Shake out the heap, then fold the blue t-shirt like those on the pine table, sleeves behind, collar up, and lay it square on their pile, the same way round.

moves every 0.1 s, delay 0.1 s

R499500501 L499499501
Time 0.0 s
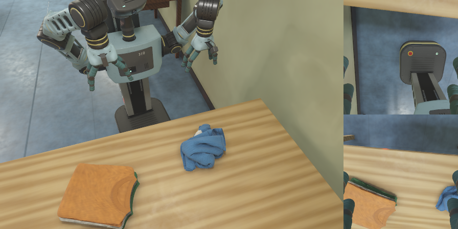C554 R446612370500600500592500539112t519434631i519566631m481566631r481434631e393595411 L528628412500600500408500461112t519566631i519434631m481434631r481566631e543600482

R499498501 L499498501
R499494501e501495499 L499494501e500495499
R499488501e501488499 L499488501e500488499
R499481501e500481499 L499481501e500481499
R499475501e501477499 L499475501e500476499
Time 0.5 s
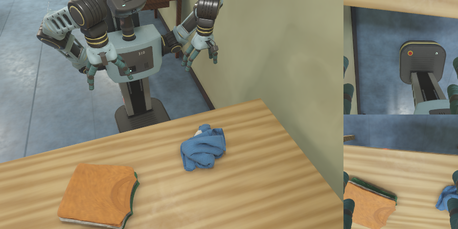C554 R446610370500600500592500539112t519434631i519566631m481566631r481434631e393593411 L528626412500600500408500461112t519566631i519434631m481434631r481566631e542598482

R499469501e504474499 L499469501e499473498
R500468501e506472501 L500467501e498472498
R500470501e504473501 L500470501e499472498
R499471501e504472503 L499471501e499473498
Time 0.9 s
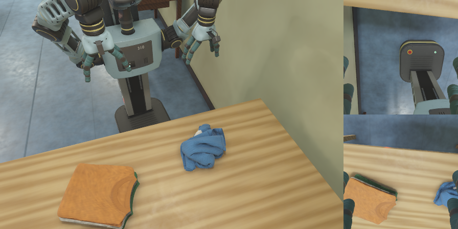C554 R446601370500600500592500539112t519434631i519566631m481566631r481434631e394585411 L528616412500600500408500461112t519566631i519434631m481434631r481566631e542590482

R499473501e501474500 L499473501e500474499
R499473501e501474500 L499473501e500474499
R499473501e501474499 L499473501e500474499
R499473501e502473500 L499472501e499473499
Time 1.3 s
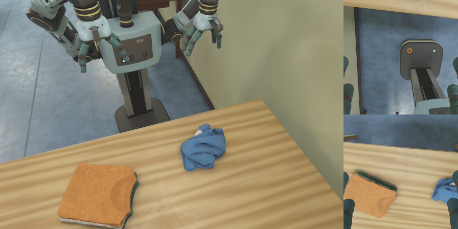C554 R446591370500600500592500539112t519434631i519566631m481566631r481434631e395575412 L528607412500600500408500461112t519566631i519434631m481434631r481566631e542581482

R499474501e500474499 L499474501e500473499
R499474501e500474498 L499474501e500473499
R499474501e499474498 L499474501e500474499
R499472501e502473500 L499472501e500473498
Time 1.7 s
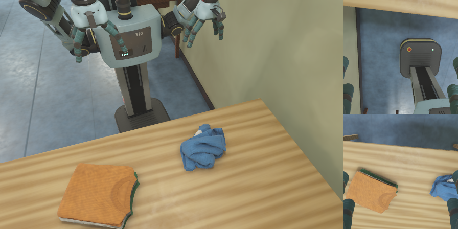C554 R446582370500600500592500539112t519434631i519566631m481566631r481434631e394566412 L528598412500600500408500461112t519566631i519434631m481434631r481566631e542571482

R499473501e500474499 L499473501e500473499
R499472501e502473500 L499472501e500473499
R499473501e501474499 L499472501e500473499
R499473501e501474499 L499473501e500473499
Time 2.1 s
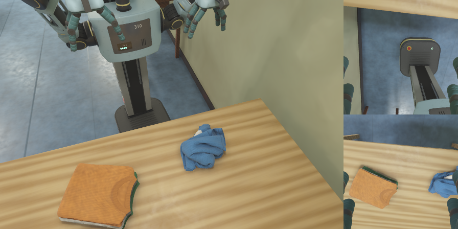C554 R446573370500600500592500539112t519434631i519566631m481566631r481434631e394557412 L528589412500600500408500461112t519566631i519434631m481434631r481566631e542562482

R499474501e499475497 L500475501e500474499
R499478501e496475497 L499478501e502475500
R499484501e495479497 L499483501e502479500
R499491501
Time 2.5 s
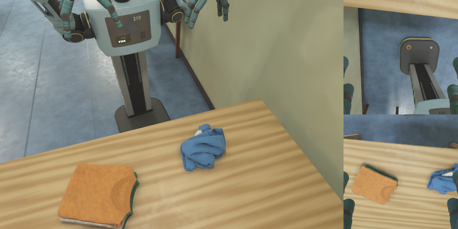C554 R446564370500600500592500539112t519434631i519566631m481566631r481434631e394548411 L528580412500600500408500461112t519566631i519434631m481434631r481566631e542553482

hold
hold
hold
B501500500
B507502499
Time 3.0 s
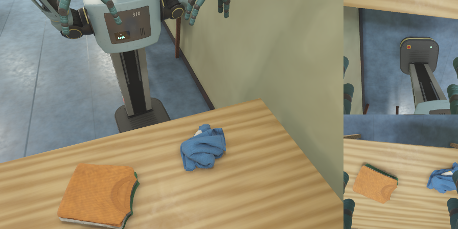C554 R446562370500600500592500539112t519434631i519566631m481566631r481434631e393545411 L528578412500600500408500461112t519566631i519434631m481434631r481566631e543550482

B516506496
B526510494
B534512493
B542514491
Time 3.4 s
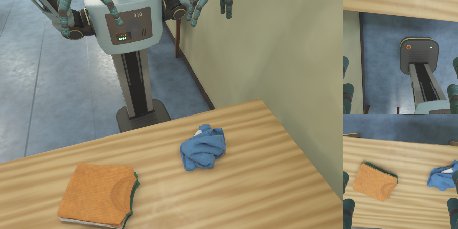C554 R448562367500600500593500538112t519434631i519566631m481566631r481434631e397545406 L531577407500600500407500462112t519566631i519434631m481434631r481566631e547550476

B548517490
B552519489
B555519488
B556519487
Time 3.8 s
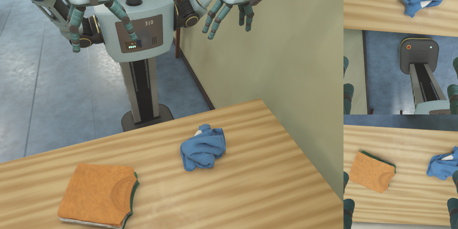C554 R460562350500600500594500535112t519434631i519566631m481566631r481434631e408545392 L543578388500600500406500465112t519566631i519434631m481434631r481566631e560550458

L499499501 B556519488
B553519489
B549517490
B544515490
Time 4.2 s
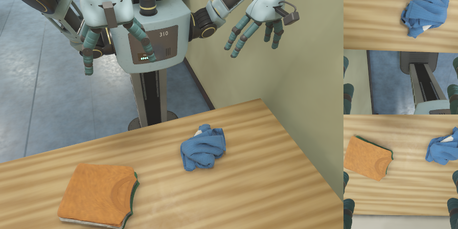C554 R472562330500600500595500532112t519434631i519566631m481566631r481434631e421545375 L557578366500600500405500468112t519566631i519434631m481434631r481566631e576550435

B537513492
R497499503 B529510494
B520507496
B510504498
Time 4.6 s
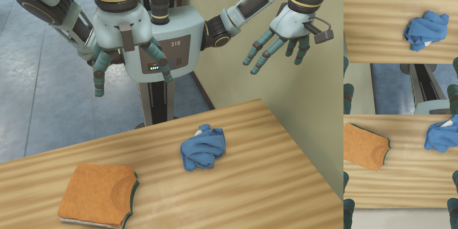C554 R480562317500600500596500529112t519434631i519566631m481566631r481434631e430545363 L565578350500600501404500471112t519566631i519434631m481434631r481566631e586550419

hold
hold
hold
hold
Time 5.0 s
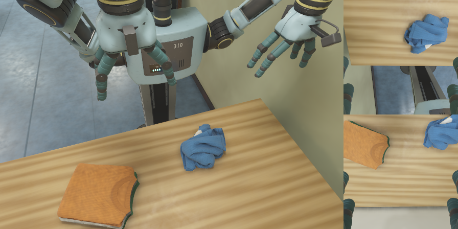C554 R481562315500600500596500529112t519434631i519566631m481566631r481434631e431545361 L567578348500600500404500471112t519566631i519434631m481434631r481566631e588550417

hold
hold
hold
hold
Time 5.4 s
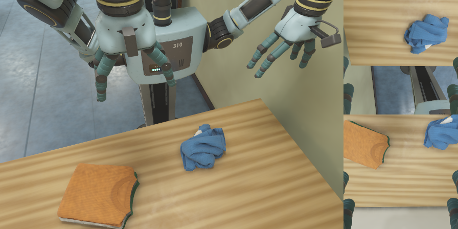C554 R481562315500600500596500529112t519434631i519566631m481566631r481434631e432545361 L567578348500600501404500471112t519566631i519434631m481434631r481566631e588550416

L498504502500497500500
R499500501 L499511500500493500500e506505498
L499516499500489500500e510509497
L499519500500488500500e513512496
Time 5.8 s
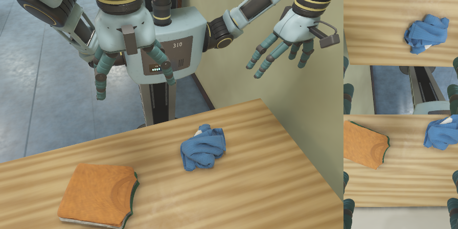C554 R480562315500600500596500529112t519434631i519566631m481566631r481434631e432545361 L566579348500600500405500468112t519566631i519434631m481434631r481566631e588550416

L499521501500486500500e514513496
L499522501500485500500e514514496
L499523501500484500500e514514496
L498525500500483500500
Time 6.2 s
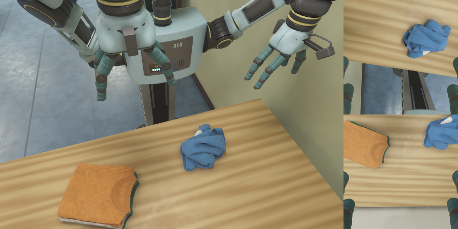C554 R481562315500600500596500529112t519434631i519566631m481566631r481434631e432545361 L566586348500600500412500453112t519566631i519434631m481434631r481566631e593555415

L498527500500482500500
L498528500500482500500e509510499
L498529500500481500500e510512498
L498530500500480500500e510512498
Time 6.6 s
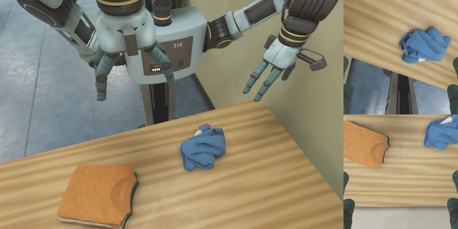C554 R481562315500600500596500529112t519434631i519566631m481566631r481434631e432545361 L566595347500600501423500436112t519566631i519434631m481434631r481566631e597558415

L499531500499479500500
L498531500499479500500
L498532500500479500500e509513496
L498532500500479500500
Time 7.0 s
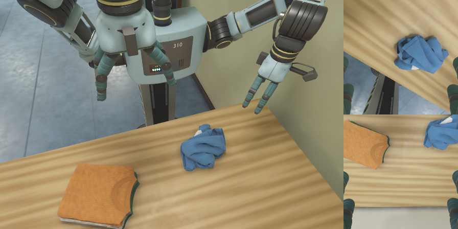C554 R481562315500600500596500529112t519434631i519566631m481566631r481434631e432545361 L566606347500600500441500419112t519566631i519434631m481434631r481566631e600562415

L498532500500479500500
L499532500500478500500e507511496
L498532500500478500500e508514494
L498532500499479500500
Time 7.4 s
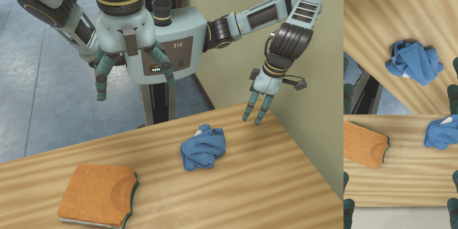C554 R481562315500600500596500529112t519434631i519566631m481566631r481434631e432545361 L565617346500600500463500407112t519566631i519434631m481434631r481566631e602566413

L498532499499479500500
L498531500500480500500
L498530500500480500500e505513493
L498529500500481500500
